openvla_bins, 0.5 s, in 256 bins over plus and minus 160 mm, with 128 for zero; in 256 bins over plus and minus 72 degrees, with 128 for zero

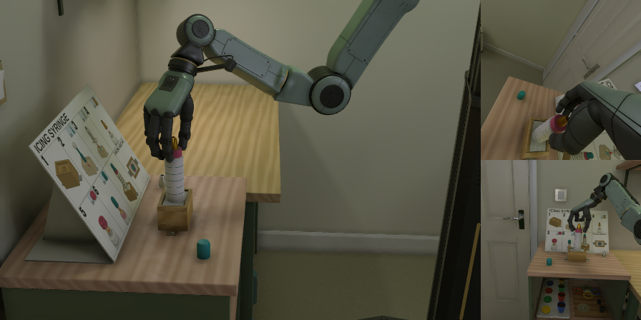R -146 -25 1365, -1 91 41, -49 35 -80, 45, tips 19 24 148, 31 88 150, 9 88 150, -13 48 80. Camera 703, 1 -92 -40

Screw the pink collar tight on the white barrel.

128 127 128 128 111 121 101 128 128 128 128 128 128 128 128 128 128 128 128
